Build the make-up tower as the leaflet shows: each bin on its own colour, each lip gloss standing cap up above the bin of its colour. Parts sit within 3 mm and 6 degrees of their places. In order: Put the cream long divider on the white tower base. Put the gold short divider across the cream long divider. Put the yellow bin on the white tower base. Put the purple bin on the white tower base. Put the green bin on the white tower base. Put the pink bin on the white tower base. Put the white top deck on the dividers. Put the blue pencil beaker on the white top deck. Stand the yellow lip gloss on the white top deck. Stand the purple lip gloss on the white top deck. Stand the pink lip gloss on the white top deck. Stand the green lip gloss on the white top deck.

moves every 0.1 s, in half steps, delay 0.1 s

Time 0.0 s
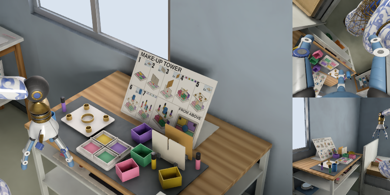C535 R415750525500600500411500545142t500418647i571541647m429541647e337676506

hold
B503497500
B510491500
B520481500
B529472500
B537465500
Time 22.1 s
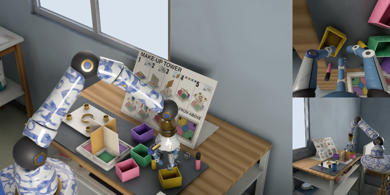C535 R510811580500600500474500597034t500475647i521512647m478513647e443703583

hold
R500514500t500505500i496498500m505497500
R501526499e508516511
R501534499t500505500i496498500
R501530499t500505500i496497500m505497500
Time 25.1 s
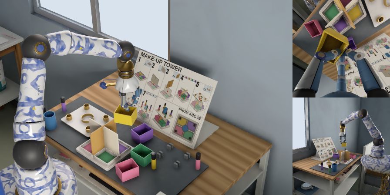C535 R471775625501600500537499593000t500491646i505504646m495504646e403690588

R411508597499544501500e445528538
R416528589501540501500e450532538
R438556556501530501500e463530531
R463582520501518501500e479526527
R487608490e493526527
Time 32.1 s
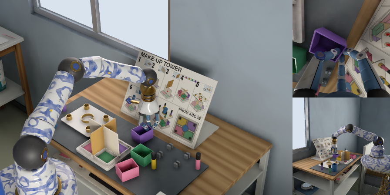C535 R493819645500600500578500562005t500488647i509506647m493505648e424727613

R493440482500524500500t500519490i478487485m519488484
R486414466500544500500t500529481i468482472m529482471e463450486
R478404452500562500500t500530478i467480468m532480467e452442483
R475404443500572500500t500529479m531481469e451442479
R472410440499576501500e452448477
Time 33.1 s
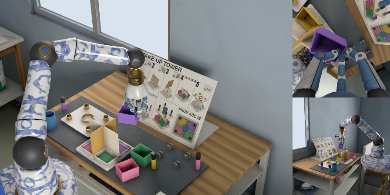C535 R481782621501600501592500462000t500492646i505504645m496504645e404704604

R454550456499556501500
R458592474499532501500
R465612490497514500500e487538530
R475604497e496540530
R480578497e499530521
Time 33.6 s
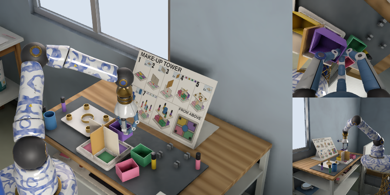C535 R471801613501600500574500432000t500492646i505504645m496504645e395707607

R489540497e501514510
R496514499e501504504
Re501500501
hold
R500500500501500501500
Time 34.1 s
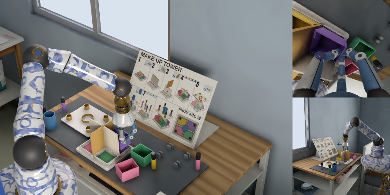C535 R469809613501600500574499432000t500492646i505504645m496504645e395711610

R497506500
R496512499504500501500
R496514499
R499514499503500500500
R500516500
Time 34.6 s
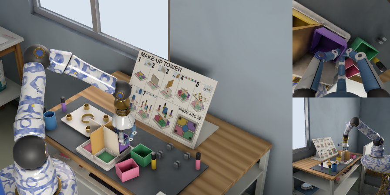C535 R468811613500600502574501432000t500492646i505504645m496504645e396711610

R500518500
R500520500
R500518500
R500510500
hold
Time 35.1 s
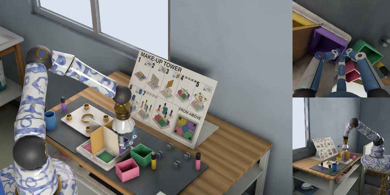C535 R468816613500600502574501432000t500492646i505504645m496504645e398713611

hold
Rt500515491i482489487m518489487
R500498500t500500499i499500500m501500500
Rt500499500i501500500m499500500
Rt500499500i501501500m499501500
Rt500499499i501501499m499501499
Rt500498499i502501499m498501499
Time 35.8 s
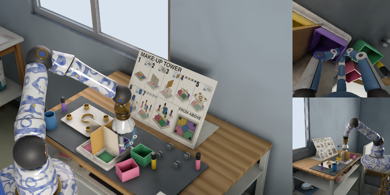C535 R468816613500600502574502432004t500488646i508506646m493506646e398713611

Rt500491500i507503500m491504500
Rt500488501i510505501m489505501
Rt500492501i509504501m490504501
Ri506503501
R500494500i504501500m496501500
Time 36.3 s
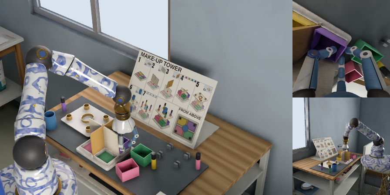C535 R468816613500600502574502432025t500478647i517510646m483510646e398713611

R507468501t500497500i504502500m496502500
R518442499e500482486
R538440485e517486489
R560458466
R585486447497502500500
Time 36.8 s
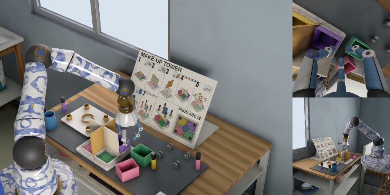C535 R475805610500600502574502432033t500475647i521512646m479512646e401709609

R596510435496502499500
R582530444e582532503
R555538462499500499500
R527526482
R510510493
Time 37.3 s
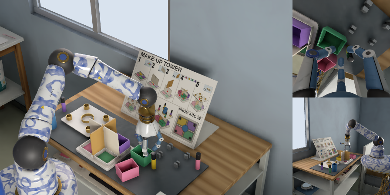C535 R493811598500600500573500432033t500475647i521512646m479512646e419715609

hold
hold
R499512501t500503500i498499500m502499500
R496526501t500505500i496498500m504498500
R496532501t500505500
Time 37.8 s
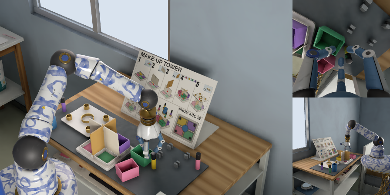C535 R493813598501600500573500432032t500476647i521512646m479512646e420716609

R499530501t500505500i496498500m504498500
R499522501t500505500i496498500m504497500
R499514501t500505500i496498500m504497500
Rt500505500i496497500m504497500
Rt500505500i496497500m504498500
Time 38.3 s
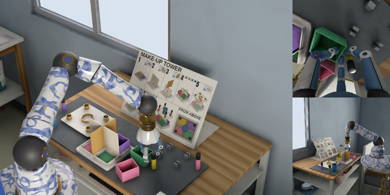C535 R492819598501600500573500432018t500484647i515509647m485508647e421719610

Rt500505500i496497500m504498500
Rt500505500i496498500m504498500
Rt500505500i496498500m505498500
Rt500501500i495497500m505497500
Ri500500499m505497499
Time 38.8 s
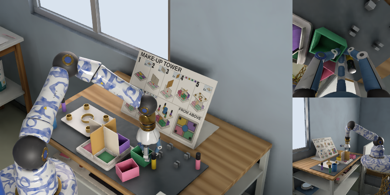C535 R492819598501600500573500432007t500490648i510506647m490507647e421719610

Ri501500499m505496499
R500494500t500510496i491494495m509494495
R500464500t500521488i477486484m522487483
R500428500t500530480i467480472m531481470e476470490
R494394497t500531478i468480469m532480467e466456483
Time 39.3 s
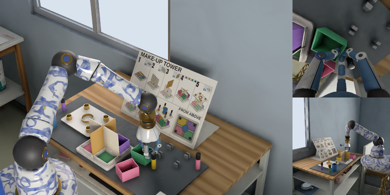C535 R493814598501600500573500432000t500491647i506505645m495505646e420717610

R486376494t500530478e458446474
R468372490
R446378486t500529479
R422392481499498501500e411440459
R404414477e397452459
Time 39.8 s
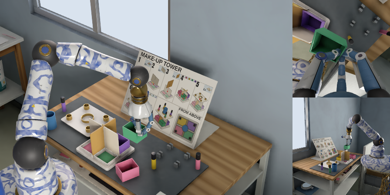C535 R484783596502600501573499432000t500492646i505505645m495505646e407702602

R390454480e391468464
R388498487
R409554500
R436598512
R467620524e500530534
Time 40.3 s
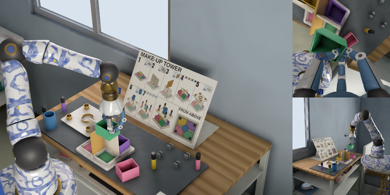C535 R459782593502600501574499432000t500492646i505505645m495505646e381696594

R486622528e524536544
R496604524e530536541
R500576517e524530530
R499540510e513516516
Re504504504
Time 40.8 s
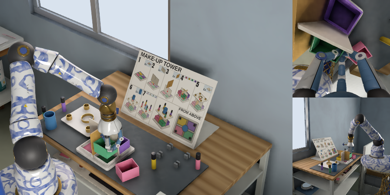C535 R456808599501600499574499432000t500492646i505505645m495505646e385704604

R500500500
hold
hold
hold
R501506501504500501500
R500514503506500503500
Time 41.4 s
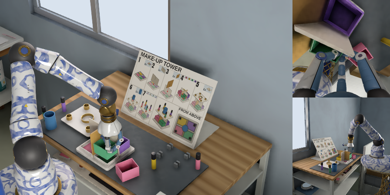C535 R456809599500600501574500432000t500492646i505505645m495505646e386705604

R501516501
R499514501503502500500
R500516500
R500518500501500501500
R500520500
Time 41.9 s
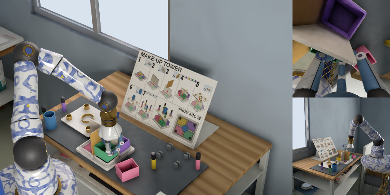C535 R456813599500600503573502432000t500492646i505505645m495505646e389705605

R500518500
hold
R500502500
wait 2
Rt500516491i482489487m518488486
R500498500t500499500i499500500m501500500
Ri501500500m499500500
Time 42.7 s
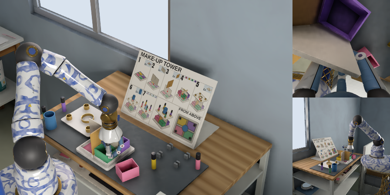C535 R456816599499600503573503432000t500492647i505505645m495505646e391707606

Rt500499500i501501500m499501500
Rt500499499i501501499m499500499
Rt500498499i502501499m498501499
Rt500491499i508503500m492503499
Rt500488499i511504501m489505500
Rt500491500m490504501
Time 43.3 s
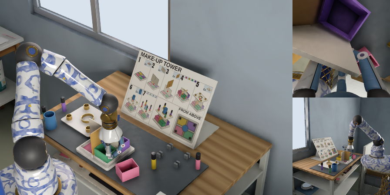C535 R456816599499600503573503432008t500487646i509507645m491507646e391706606

hold
R499494499t500498501i504502501m496501501
R500466492t500497500i504502500m496502500e484486487
R503436483500496500500e477472474
R516430479499478499500t500498500i502501500
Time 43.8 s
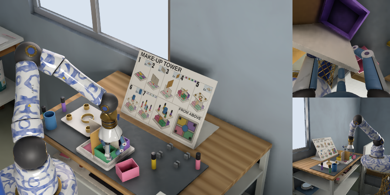C535 R456813599499600503573503432029t500477647i519511646m481511647e390705605

R531442475499456499500
R547468476497434500500
R554490478497422500500
R557506483499416499500e567488488
R557514483500416497500e565494489
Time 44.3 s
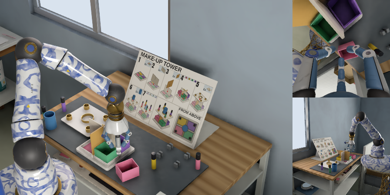C535 R465802593499600501595502469034t500475647i521512646m479513646e396697598

R555522485499416496500e567500490
R554530486499420496500e565504492
R542534489500436497500e558508496
R530534493501454499500
R516522496501476499500
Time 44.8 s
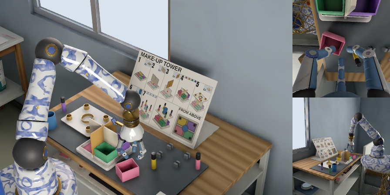C535 R478808589500600500592500538034t500475647i521512646m479513646e413697596

hold
hold
R499500501499500499500
R500500500
hold
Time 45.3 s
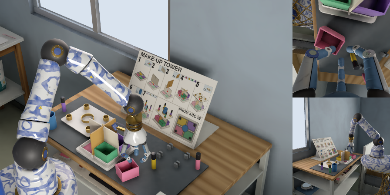C535 R480811589501600500588499548034t500475647i521512646m479513646e416698596

hold
hold
R499512499t500505500i496498500m504497500
R499526499
R499534499t500505500i496498500
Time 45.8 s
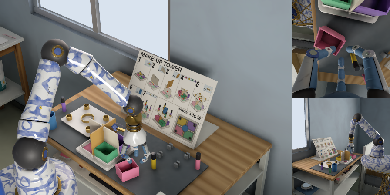C535 R480813588501600500588499548030t500477647i520512646m480512646e416698596

R500530500t500505500i496498500m504498500
R499522499t500505500i496498500m504498500
R499512501t500505500i496498500m504498500
Rt500505500i496497500m504498500
R500500500t500505500i496497500m504498500
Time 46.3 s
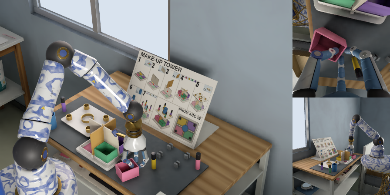C535 R480819588501600500588500548017t500485647i514509646m486508647e420701598

R501500499t500505500i496497500m504497500
Rt500505500i496498500m504497500
Rt500505500i496498500m504497500
Rt500499500i495497500m502499500
Rt500499499m500500499
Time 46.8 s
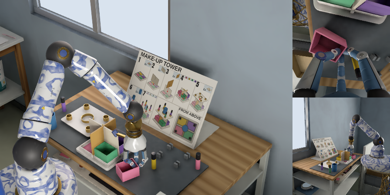C535 R480819588501600500588499548006t500490648i509506647m490506647e420701598

Ri495496499
R500494500t500509496i491494494m509494495
R499464499t500520489i479487483m522487485
R497430500501498501500t500529481i470482471m532481473e465470479
R489398506501492501500t500530479i468480468m532481470e445456467
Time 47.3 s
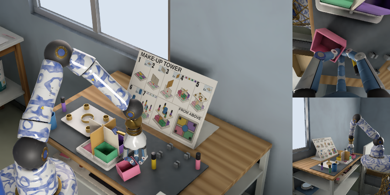C535 R480814588501600500588499548000t500490646i505504646m494504645e418700597

R479382513500484500500i469481468
R460382522497468500500
R440394531499452501500t500528480
R426412539499440501500e428450419
R419426544499434501500
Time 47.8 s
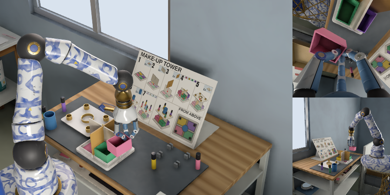C535 R470786594501600501572499570000t500492646i505504645m495504645e401686582

R415438548499430501500
R414446549499428501500e475470409
R412456551499426501500e489478421
R411464552499426501500e497484435
R412472551499426501500e497490455
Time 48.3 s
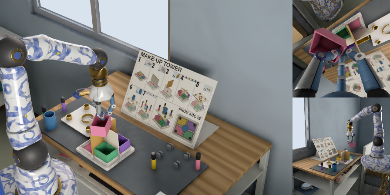C535 R448772607501600500516500599000t500492646i505504645m495504645e391677559

R414480552499424501500
R414492555500424500500
R418504553501424501500
R423526551501426501500
R436552549500432503500
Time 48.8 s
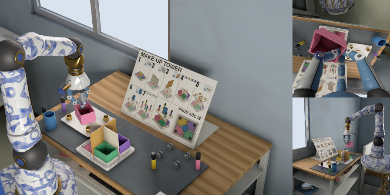C535 R426769620501600500450500587000t500492646i505504645m495504645e391675553

R463588537500452503500
R496614521501472501500
R521626507e474542599
R528626503501498501500e490546600
R527606502e505542582
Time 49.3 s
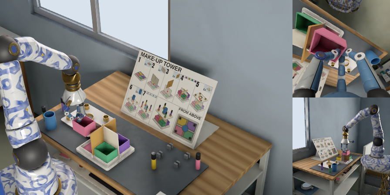C535 R422795627501600500426501567000t500492646i505504645m495504645e381682573

R524576499e512532558
R514540497
R506514497
hold
hold
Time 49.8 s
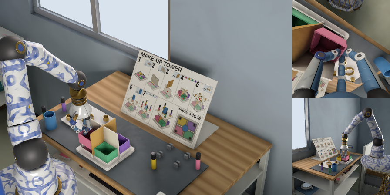C535 R425809627500600500426500567000t500492646i505504645m495504645e383690586

R501506499500500497500
R503514500499500496500
R503518500
R503516500
R501518499499500499500
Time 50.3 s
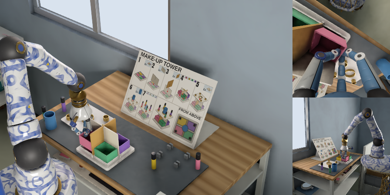C535 R426812627502600500426502567000t500492646i505504645m495504645e382691588

R500518500
R500518500
R500518500
hold
hold
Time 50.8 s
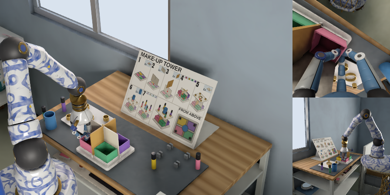C535 R426816627503600499426503567000t500492646i505504645m495504644e383693591

hold
Rt500522486i475484478m524485479
R500498500t500508496i491494494m509494494
Rt500499500i501500500m499500500
Rt500499500i501501500m499501500
Rt500499500i501501500m499501500
Rt500499499i501501499m499501499
Rt500495499i506503499m495502500
